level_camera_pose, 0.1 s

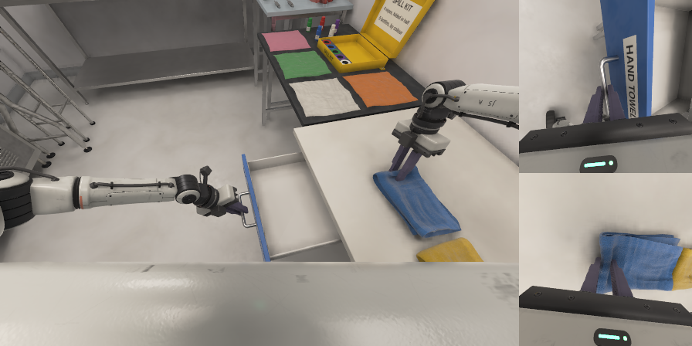R 458 526 334, 6 96 -27, 21 -27 -94, 23. L -62 654 254, 49 87 11, 84 -50 20, 12. Base. Head 0 57. Camera 1347, 0 84 54, 100 0 0
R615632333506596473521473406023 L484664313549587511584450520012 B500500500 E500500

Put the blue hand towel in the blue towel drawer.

R615632332507595470520469407013 L484664314549587511585450519000
